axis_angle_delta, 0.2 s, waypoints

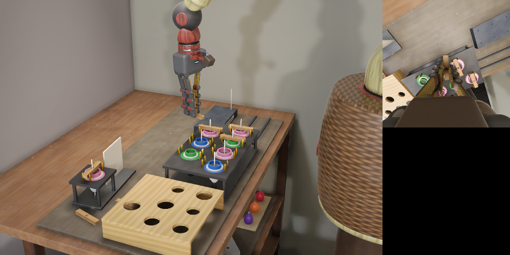R 583 -19 169, -4 -4 -100, -38 -92 6, 13. Base. Camera 89 1158 687, 36 -84 -41, -92 -39 0

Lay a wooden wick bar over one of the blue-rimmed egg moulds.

position: -0.7 0.7 0.5; rotation: 0.16 -0.05 0.99 10.2; gripper: 0.8
base: 0.0 0.0 0.0
